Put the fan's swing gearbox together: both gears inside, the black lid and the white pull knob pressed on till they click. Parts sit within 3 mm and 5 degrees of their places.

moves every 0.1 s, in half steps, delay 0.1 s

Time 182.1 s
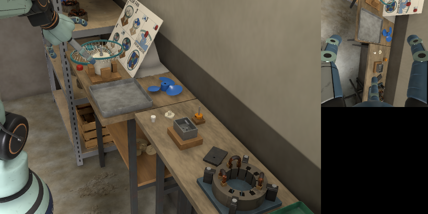C533 R437617514528575560593463504142t500418647i571541647m429541647e403558392

hold
B505502500
B517508500
B530515500
B539520500
B539520500
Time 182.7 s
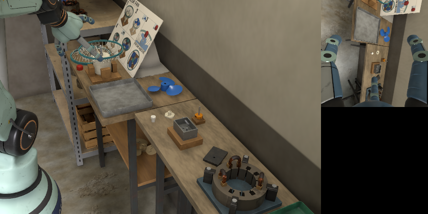C533 R444617520528575560593462504142t500418647i571541647m429541647e409558396

B531516500
B517508500
hold
hold
hold
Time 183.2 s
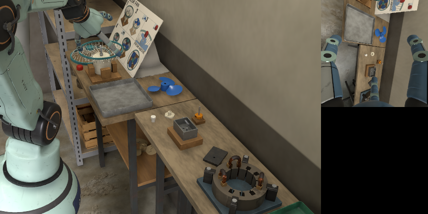C533 R455617528528575560593463504142t500418647i571541647m429541647e421558406

hold
hold
hold
hold
R513526494488500499500t500507500i494497500m506497500
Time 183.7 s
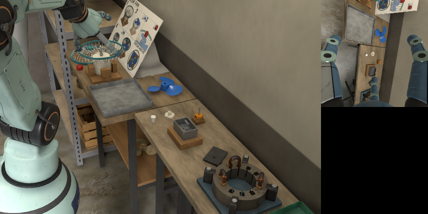C533 R454617528528575560593462504142t500418647i571541647m429541647e420558406

R530552489479500497500t500512500i490494500m510494500
R545564496471498496500t500511500i490494500m510494500
R555566502467496496500t500509499i491495499m509495499
R564564508465494497500t500506500i491495500m509495500
R570560515466492499500t500505500i490495500m510495500
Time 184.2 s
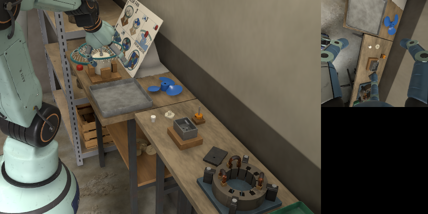C533 R465632527528586542591462515116t500433647i557533647m443533647e420553419

R572560520469488500500t500505500i490494500m510494500
R574558524470484502500t500507500i490494500m510494500
R576560527473480504500t500508500i490494500m510494500
R576560532478480504500t500508500i490494500m510494500
R571562532479478503500t500508500i490494500m510494500
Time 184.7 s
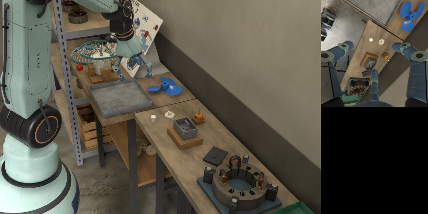C533 R486649532521596519588473539087t500443647i542524647m458524647e432550450

R568566533480474505500t500509500i490494500m510494500
R565570533484472508500t500508500i489494500m511494500
R562572530486472507500t500512500i489494500m511494500
R554576529488472508500t500512500i489494500m511494500
R548580530491470509500t500512500i491494500m509494500
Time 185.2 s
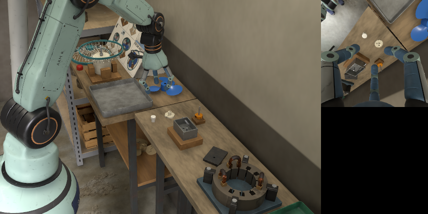C533 R503668541511599506576488563052t500459647i526515647m474515647e451560475

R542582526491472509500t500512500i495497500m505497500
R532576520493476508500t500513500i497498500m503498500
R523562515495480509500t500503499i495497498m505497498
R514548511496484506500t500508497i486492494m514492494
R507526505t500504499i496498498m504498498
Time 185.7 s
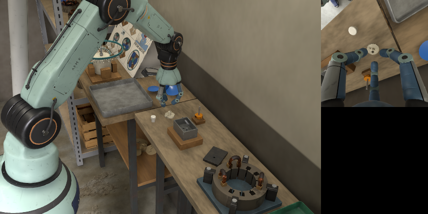C533 R512688546500600500560500580028t500474646i517510646m483510646e466575490

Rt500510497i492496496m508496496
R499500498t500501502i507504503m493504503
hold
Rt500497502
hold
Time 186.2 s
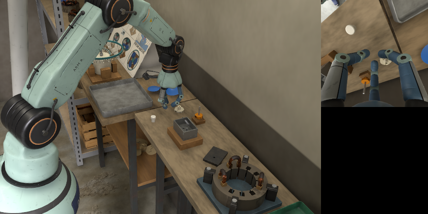C533 R513691547500600500559500581023t500479647i516509646m484509646e468578492

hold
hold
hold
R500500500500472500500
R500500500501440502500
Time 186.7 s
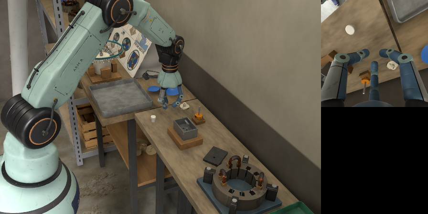C533 R513691547500600500556500583026t500479647i518510646m482510646e468578492

R500500500501420502500
R504498504500412500500
R532490524500428500500
R561482546500454500500
R568490551500478500500
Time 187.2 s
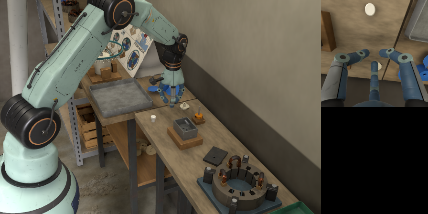C533 R518689550500600500490500600026t500479647i518510646m482510646e469580493

R561502546
R547512537502498499500
R530516525
R515510513
hold
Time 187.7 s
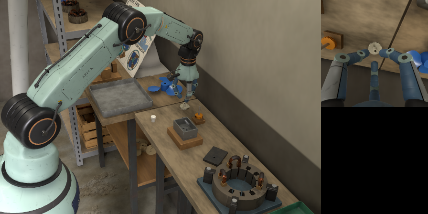C533 R531690560499600500484500599026t500479647i518510646m482510646e477594501

hold
hold
R496514502
R495526503499502498500
R496528502
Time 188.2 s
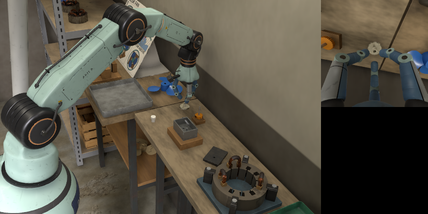C533 R530692560500600500484500599026t500479647i518510646m482510646e477595501

R498526501
R500520500
R502516499
hold
hold
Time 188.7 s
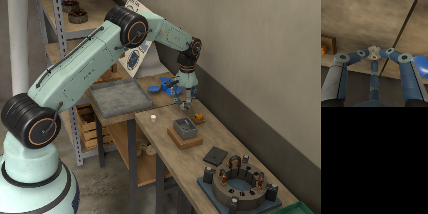C533 R530698561501600500485500599026t500479647i518510646m482510646e478597502

hold
Rt500505500i496498500m504498500
hold
Rt500505500i496498500m504498500
Rt500505500i496498500m504498500
Rt500505500i496498500m504498500
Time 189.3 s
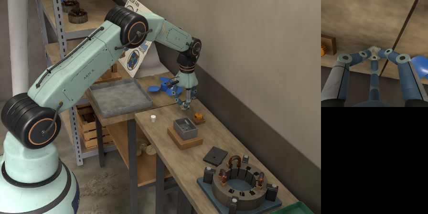C533 R530698561501600500485500599017t500484647i515508646m485508646e478597502

Rt500505500i496497500m504497500
Rt500505500i496497500m504497500
Rt500502498i497498498m503498498
Rt500505497i493496496m507496496
Ri492496495m507496495
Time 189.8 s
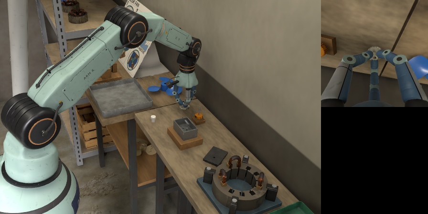C533 R530698561501600500485500599010t500488647i512507648m489507647e478597502

R500498500i493496496
R500490500
R500480500m506497497
R500474500
R500474500
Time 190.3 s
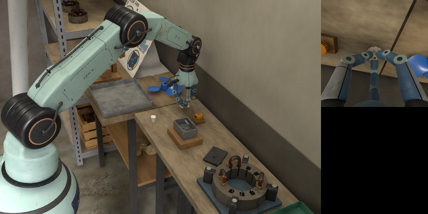C533 R530696561501600500485500599009t500488647i511506646m489506646e477596502

R500476500
R500482500
hold
hold
hold
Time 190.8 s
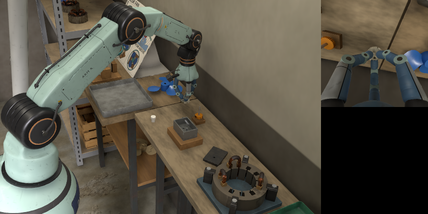C533 R530691561501600500485500599009t500488647i511506646m489506646e476594501

R498484483498512501500
R499468462499524503500
R499464438501528502500
R498466419500530500500
R498470410498530501500
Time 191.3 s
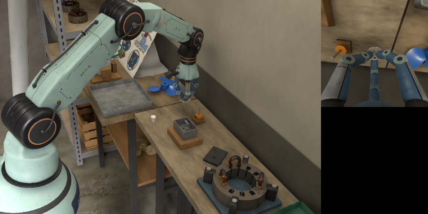C533 R530686553500600500499500600009t500488647i511506646m489506646e475587496

R497476408499528503500
R497480408499528503500
R497482408498528501500
R497486408498530501500
R498490410499530503500
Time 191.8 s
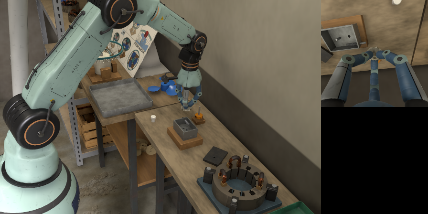C533 R529679527499600500527500596009t500488647i511506646m489506646e471573480

R499494416497528504500
R498500428496528502500
R499510447498528501500
R499516467498526501500t500506497m506498497
R501512484498518501500
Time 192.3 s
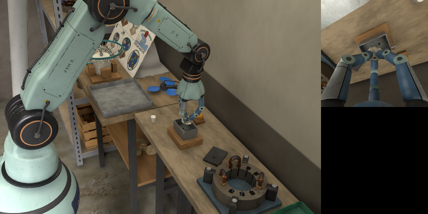C533 R529679506498600500552501585009t500488647i511506646m489506646e468567470

R500504496498506501500
hold
hold
R499506503501500497500
R498510505503500496500
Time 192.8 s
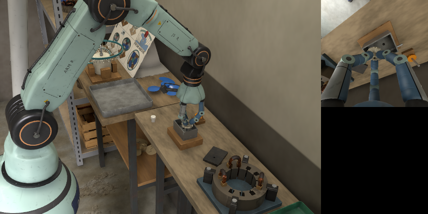C533 R529680504497600500559502581009t500489646i511507646m489507646e469567470

R498512505
R499512503
R500512500
R502510499
R500510500
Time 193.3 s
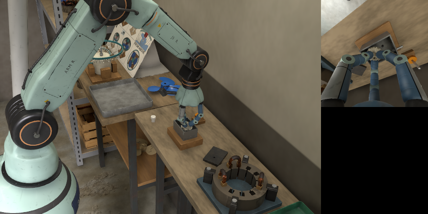C533 R528683505499600501559500581009t500489646i511507646m489507646e469568470

R500510500
R500510500
R500510500
hold
hold
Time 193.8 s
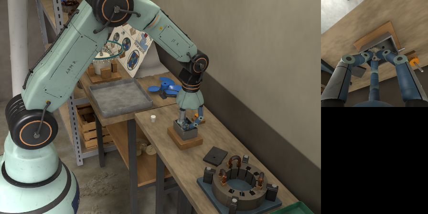C533 R529686505499600501559500581009t500489646i511507646m489507646e471569471

hold
Rt500502499i497498498m504499499
Rt500499500i500499500m501500500
Rt500498500i502501500m498501500
Rt500496500i503502500m497502500
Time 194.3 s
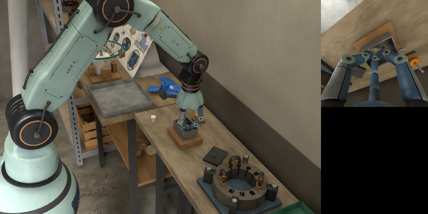C533 R529686505499600501559500581010t500488646i512507647m488507647e471569471

hold
Rm499501500
Rt500498500m499500500
Rt500499500
R500496500
R500486500
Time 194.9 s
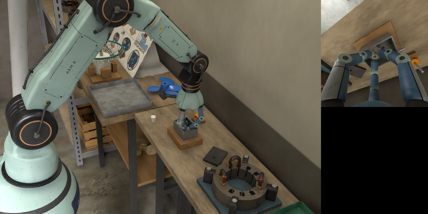C533 R529686505499600501559500581017t500483646i515509647m486508646e471569471

R500472500
R500460500
R510460520
R527472556499500498500t500499500
R538488582
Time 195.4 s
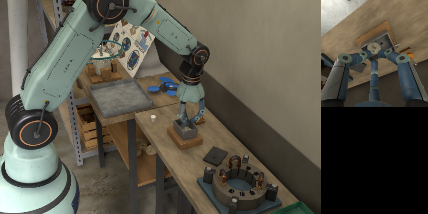C533 R529678506499600501559500581018t500483646i515509647m485508647e468567470

R543498592
R541506587
R537512575
R529514559
R520518541501500497500
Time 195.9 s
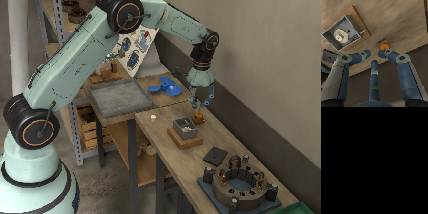C533 R540678529499600500559501581018t500482646i515509647m485508647e477579483

R511516526
R505506511
R501500502
hold
hold
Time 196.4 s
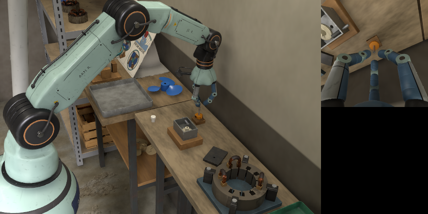C533 R543681535500600500559500581018t500482646i515509647m485508647e479584487

R500512500
R500526500
R499530498
R497526499
R498520501
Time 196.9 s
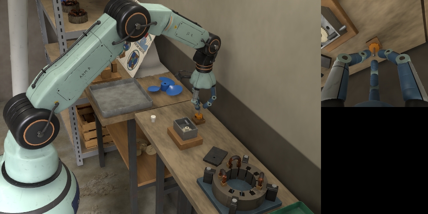C533 R543685535500600500559500581018t500482646i515509647m485508647e480586487

R501514502
R502508499
hold
hold
hold
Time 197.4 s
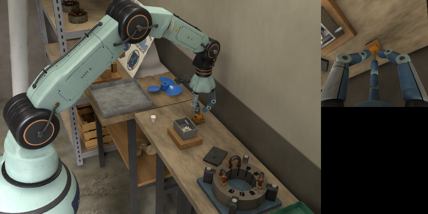C533 R543688535500600500559500581018t500482646i515509647m485508647e481587488

Rt500504500i496497500m504498500
hold
Rt500504500i496497500m504498500
Rt500504500i495497500m504497500
Rt500504500i495497500m504497500
Rt500504500i495497500m505497500
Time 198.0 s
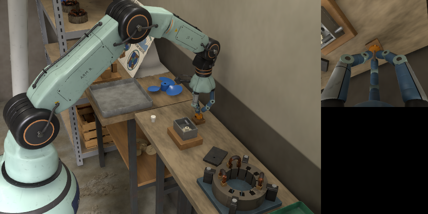C533 R543688535500600500559500581008t500487646i510506647m490506647e481587488

Rt500505500m505497499
Rt500502499i496498498m503499498
Rt500504497i492495494m507496495
Rt500505496i491495494
R500496500t500505497i493496495
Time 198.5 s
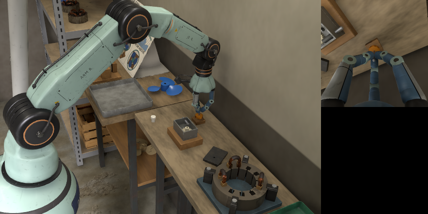C533 R543688535500600500559500581002t500490647i507504647m492504647e481587488

R500490500i493496496
R500482500
R500474500t500503499i495497498m504498498
R500472500
R500476500i495497497
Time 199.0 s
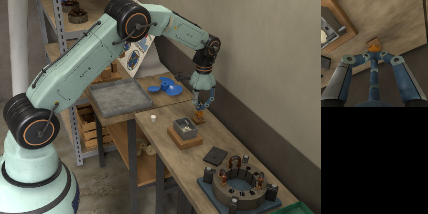C533 R543684535500600500559500581002t500490646i507504647m492504646e480585487

R500484500t500504498
R501492502
hold
hold
hold
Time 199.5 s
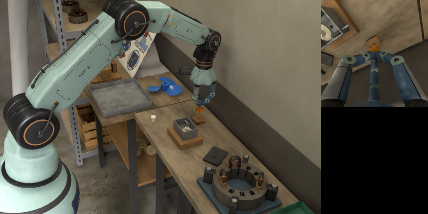C533 R543681536500600500559500581002t500490646i507504647m492504647e479584487

R493484490
R484466477
R473458458
R462460445
R457466436
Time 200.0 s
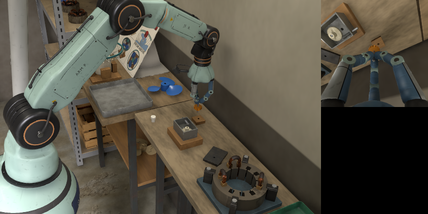C533 R539675530500600500559499581002t500490646i507504647m492504647e475578482

R456474433t500505498i494496497m505496497
R459486440i494496496
R464496449t500505497i493496496m506496496
R474508461t500505498i494496497m505497497
R487516478t500504498i496497498m504498498
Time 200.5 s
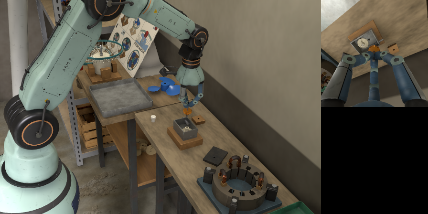C533 R528669514501600501559499581002t500490646i507504647m492504646e464565471

R494512492
R499506498m504497498
hold
R500500500
hold
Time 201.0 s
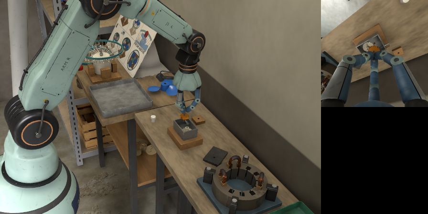C533 R526672511500600500559500581002t500490646i507504647m492504647e464564470

R499508503
R499518503
R499526503
R500530500
R500526500
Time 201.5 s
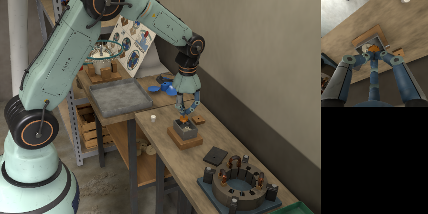C533 R526675511500600500559500581002t500490646i507504647m492504647e465565471

R500516500
R500510500
R500510500
R500510500
R500510500
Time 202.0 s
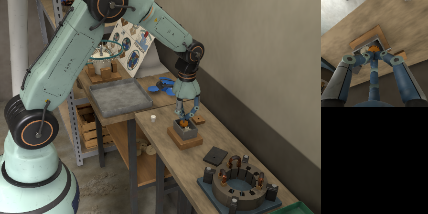C533 R526680511500600500559500581002t500490646i507504647m492504647e467567472

R500508500
R500506500
hold
hold
Rt500503499i497498498m503498498
R500498500t500501499i499499499m501499499
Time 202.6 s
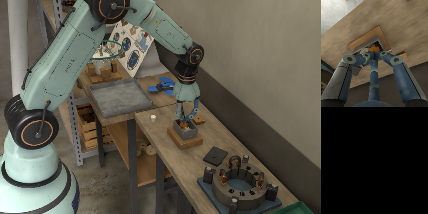C533 R526682511500600500559500581002t500490646i507504647m492504647e468568473

R500496500t500499500i501501500m499501500
R500494500t500497500i503502500m497502500
R500486500t500495500i504502500m496502500
R500474500t500484500i515509500m486508500
R500462500t500479500i524514500m477513500
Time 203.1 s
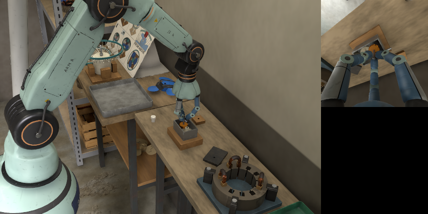C533 R526679511500600500559500581011t500485646i511506647m488506647e467567472

R504456496t500469500i529517500m472517500
R526472467t500478500
R552496439500498500500
R563516424t500497500
R563530424498498501500
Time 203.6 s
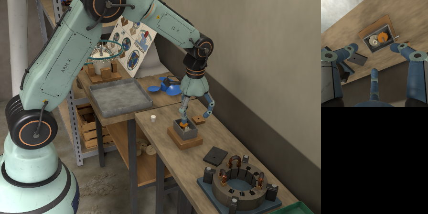C533 R534673502500600500558499582079t500452647i541523647m459524647e467565468

R561538425
R557544430500498500500
R549548440
R539550452499498498500
R525546470
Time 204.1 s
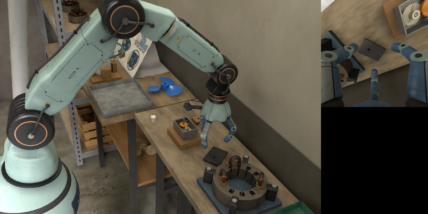C533 R549685483499600500556500583080t500452647i542524647m458524647e479573463

R511538486499498498500
R504520496
hold
R500500500
hold
R500502500
R501514502
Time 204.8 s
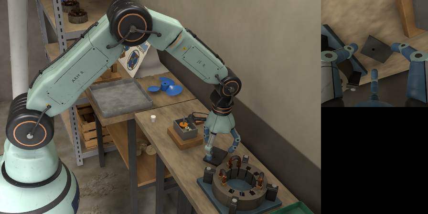C533 R552691480500600500556500583080t500452647i542524647m458524647e484578463

R502528504
R502532504
R501530502
R500524500
R500516500
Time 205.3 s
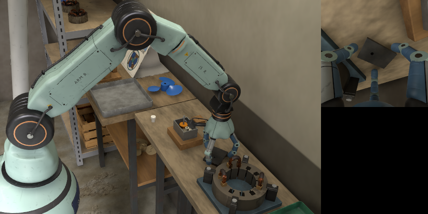C533 R552698481500600500556500583080t500452647i542524647m458524647e486581464

R498508501
hold
R500500500
hold
Rt500505500i496498500m504497500
hold
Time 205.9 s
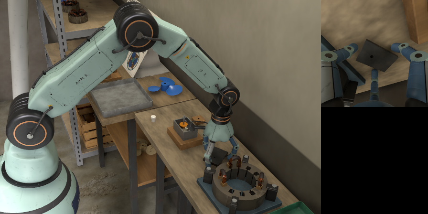C533 R552700481500600500556500583080t500452647i542524647m459524647e487582464

Rt500505500i496498500m504498500
Rt500505500i495497500m504498500
Rt500505500m504498500
Rt500506500i495497500m504498500
Rt500506500i495497500m504498500
